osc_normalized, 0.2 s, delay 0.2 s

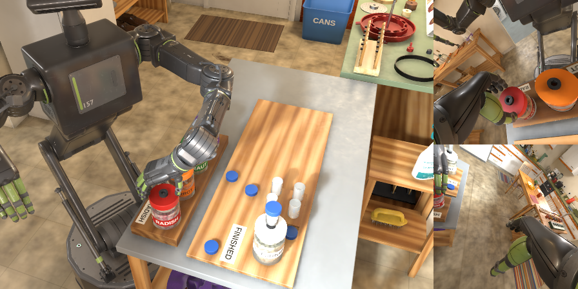R 360 -352 280, 0 0 -100, 100 0 0, 96, tips 15 -12 123, 21 106 124, 4 106 125, -13 107 122, -28 104 102. L 461 -43 152, -2 -1 -100, 75 66 -2, 63, tips 15 -8 124, 21 -86 126, 4 -86 125, -13 -86 121, -27 -87 109. Base. Camera 1112 -414 991, -56 48 -68, 65 76 0

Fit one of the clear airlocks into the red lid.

[-0.003, 0.002, 0.001, 0.000, 0.000, 0.000, -1.00, 0.000, 0.000, 0.000, 0.000, 0.000, 0.000, 0.000, 0.000, 0.000, 0.000, 0.000, 0.000, 0.000, 0.000, 0.000, -0.002, 0.002, 0.077, 0.006, -0.008, -0.002, -0.35, 0.000, 0.000, 0.000, 0.000, 0.000, 0.000, 0.000, 0.000, 0.000, 0.000, 0.000, 0.000, 0.000, 0.000, 0.000, 0.000, 0.000, 0.000]
